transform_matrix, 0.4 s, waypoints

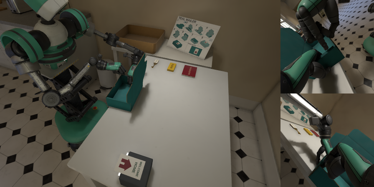R 483 110 842, 46 21 -86, 77 38 51, 0, tips 21 44 80, 17 48 125, 6 43 74, -10 40 66, -22 39 60. L 534 126 766, 1 -10 -100, -4 99 -10, 3, tips 16 -42 122, 20 -60 124, 4 -60 124, -12 -60 120, -27 -61 109. Base. Camera 924 -643 1476, -28 67 -69, 92 39 1
right matrix: -0.437 0.774 0.458 0.483 0.900 0.381 0.214 0.110 -0.009 0.506 -0.863 0.842; gripper: 0.000; thumb: 0.021 0.044 0.080; index: 0.017 0.048 0.125; middle: 0.006 0.043 0.074; ring: -0.010 0.040 0.066; little: -0.022 0.039 0.060
left matrix: -0.999 -0.038 0.013 0.534 -0.039 0.995 -0.096 0.126 -0.009 -0.097 -0.995 0.766; gripper: 0.003; thumb: 0.016 -0.042 0.122; index: 0.020 -0.060 0.124; middle: 0.004 -0.060 0.124; ring: -0.012 -0.060 0.120; little: -0.027 -0.061 0.109
base: 0.000 0.000 0.000

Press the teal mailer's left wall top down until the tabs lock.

right matrix: -0.444 0.775 0.449 0.484 0.896 0.385 0.221 0.110 -0.002 0.501 -0.865 0.825; thumb: 0.022 0.045 0.081; ring: -0.010 0.040 0.067
left matrix: -0.999 -0.042 0.007 0.534 -0.043 0.995 -0.087 0.127 -0.003 -0.087 -0.996 0.758; gripper: 0.000; thumb: 0.019 -0.072 0.105; index: 0.020 -0.041 0.116; middle: 0.004 -0.051 0.121; ring: -0.012 -0.056 0.119; little: -0.027 -0.060 0.108
